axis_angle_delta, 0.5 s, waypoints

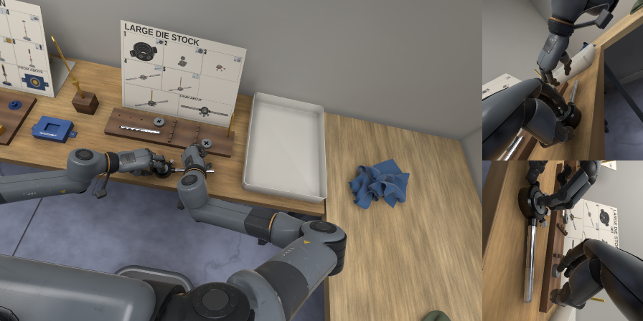R 539 -129 68, 57 -45 -69, 66 75 6, 33, tips 17 20 124, 26 69 125, 6 69 125, -13 40 67. L 479 22 31, 25 -37 -89, -45 77 -45, 28, tips 17 -25 124, 26 -69 124, 6 -69 124, -13 -40 66. Base. Camera 112 -178 882, 48 -8 -87, 15 -97 18

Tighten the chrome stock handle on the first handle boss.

right position: -0.9 -1.2 -1.0; rotation: 0.68 0.45 -0.58 37.4; gripper: 2.6; thumb: 0.0 0.4 0.0; index: 0.0 -0.2 0.0; middle: 0.0 -0.2 0.0; ring: 0.0 0.0 0.1
left position: 0.0 0.4 -1.2; rotation: 0.71 0.69 0.14 1.6; gripper: 1.3; thumb: -0.1 0.0 0.0; index: 0.0 0.0 0.1; middle: 0.0 0.8 -0.1; ring: 0.0 0.0 0.0
base: 0.0 0.0 0.0
